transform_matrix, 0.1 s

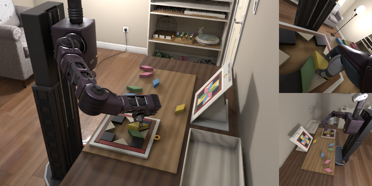R 385 -165 64, 0 -1 -100, -62 79 -1, 22, tips 13 14 105, 13 61 105, 5 36 57, -9 35 50, -18 34 46. Base. Camera 554 -1068 824, -15 83 -54, 98 20 3
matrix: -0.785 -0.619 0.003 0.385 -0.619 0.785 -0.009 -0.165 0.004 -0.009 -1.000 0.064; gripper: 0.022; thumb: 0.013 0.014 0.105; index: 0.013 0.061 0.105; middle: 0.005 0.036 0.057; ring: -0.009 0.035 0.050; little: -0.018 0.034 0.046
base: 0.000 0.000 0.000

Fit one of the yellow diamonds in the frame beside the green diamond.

matrix: -0.785 -0.619 0.006 0.385 -0.620 0.785 -0.014 -0.165 0.004 -0.015 -1.000 0.051; gripper: 0.007; thumb: 0.012 0.020 0.104; index: 0.013 0.055 0.105; ring: -0.008 0.034 0.051; little: -0.018 0.033 0.046
